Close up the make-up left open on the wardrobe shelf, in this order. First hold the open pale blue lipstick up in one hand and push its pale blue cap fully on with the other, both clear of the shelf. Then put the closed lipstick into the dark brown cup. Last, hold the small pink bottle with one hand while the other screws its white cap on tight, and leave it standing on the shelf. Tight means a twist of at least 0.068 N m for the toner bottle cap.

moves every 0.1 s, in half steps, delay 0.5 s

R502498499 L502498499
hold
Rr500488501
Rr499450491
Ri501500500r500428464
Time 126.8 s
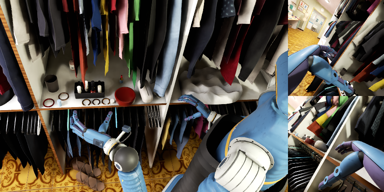C550 R585791470423554534462418543116t515473639i523611642m506611642r489611637e756793461 L470708395479516596597512519116t515527639i523389642m506389642r489389637e545811306

Rr502440437
Rr502472446
hold
Rr501500492
hold
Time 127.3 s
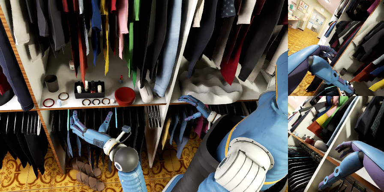C550 R585791470423554534462418543116t515473639i523611642m506611642r489575634e757793461 L470708395479516596597512519116t515527639i523389642m506389642r489389637e545811306

hold
Lr500512501
Lr499550491
Li501500500r500572464
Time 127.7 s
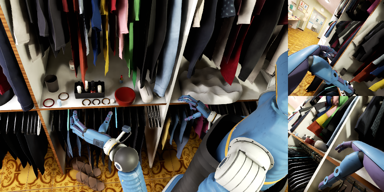C550 R585791470423554534462418543116t515473639i524611642m506611642r491531572e757793461 L470708395479516596597512519116t515527639i523389642m506389642r489389637e545811306

Lr502560437
Lr502528446
hold
Lr501500492
hold
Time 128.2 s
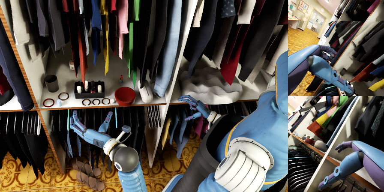C550 R585791470423554534462418543116t515473639i524611642m506611642r491531571e757793461 L470708395479516596597512519116t515527639i523389642m506389642r489425634e545811306

Re498496520
R500498500e492490550
Re489484572
Re485482576
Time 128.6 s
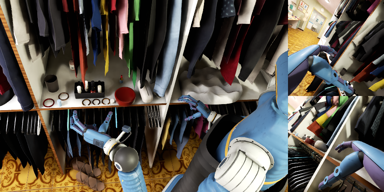C550 R585791470423554534462418543116t515473639i524611642m506611642r491531571e757793461 L470708395479516596597512519116t515527639i524389642m506389642r491469572e545811306

Re483482574
Re482480572
Re479480569
Re479480567
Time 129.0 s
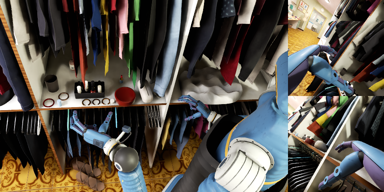C550 R585791470423554534462418543116t515473639i524611642m506611642r491531571e755791470 L470708395479516596597512519116t515527639i524389642m506389642r491469571e545811306

Re477480563
R500498500500500500500
hold
R502500499
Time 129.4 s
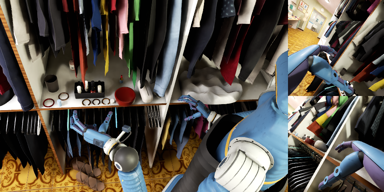C550 R585791470423554534462418543116t515473639i524611642m506611642r491531571e752788481 L470708395479516596597512519116t515527639i524389642m506389642r491469571e545811306

hold
hold
R500496500
hold
